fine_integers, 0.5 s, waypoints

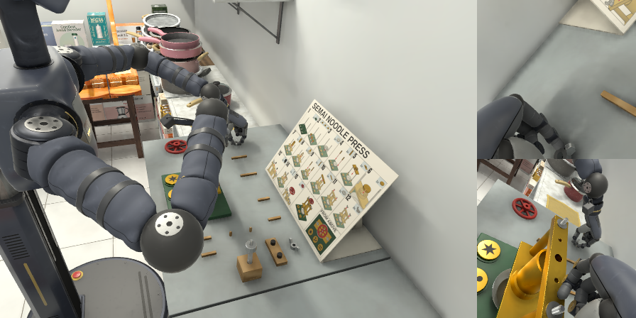R 419 -117 190, 1 1 -100, 30 96 1, 15, tips 18 26 107, 17 68 108, 6 43 74, -9 40 65, -21 39 57. L 623 212 15, 0 0 -100, -94 35 0, 5, tips 15 -32 123, 16 -59 125, 6 -44 71, -10 -40 63, -21 -39 57. Base. Camera 224 -850 726, 29 76 -57, 94 -34 4
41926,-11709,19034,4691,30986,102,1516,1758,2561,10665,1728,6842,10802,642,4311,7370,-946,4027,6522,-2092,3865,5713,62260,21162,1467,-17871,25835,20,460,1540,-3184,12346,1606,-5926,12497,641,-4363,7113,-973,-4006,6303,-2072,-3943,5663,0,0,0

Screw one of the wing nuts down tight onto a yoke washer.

46949,-17450,18845,9441,29903,118,1567,1753,2566,10664,1722,6860,10809,643,4304,7403,-952,4023,6570,-2111,3857,5963,56339,17499,9270,-19791,24417,-21,0,1635,-3663,12264,1607,-5408,12303,646,-4374,6617,-971,-4010,5897,-2102,-4076,5249,1,1,1
